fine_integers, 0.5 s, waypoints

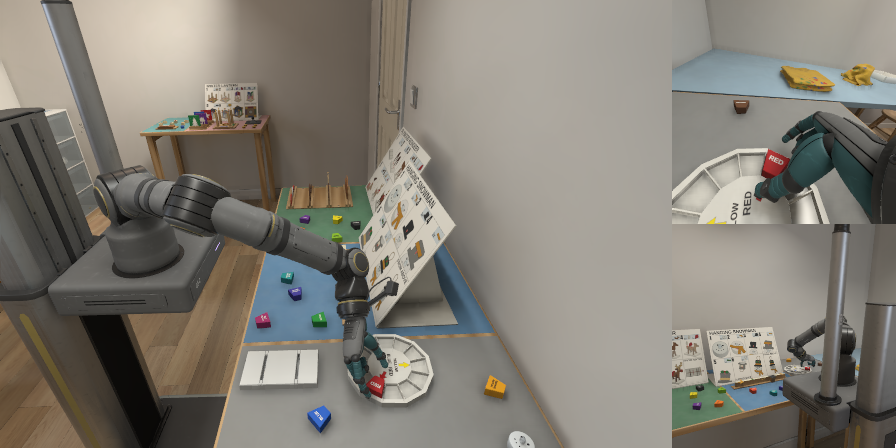R 551 -240 820, 46 -30 -84, -53 -85 1, 44, tips 12 -2 104, 13 73 106, 6 37 60. Base. Camera 484 -692 1386, 0 88 -47, 100 -2 -2
55125,-23959,81959,27505,-7812,8140,4399,1238,-157,10401,1259,7309,10557,570,3696,6041,0,0,0

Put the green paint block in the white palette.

49349,-14643,85629,29688,-1706,7157,3779,1238,507,10421,1267,7327,10523,570,3695,6180,9,-8,4
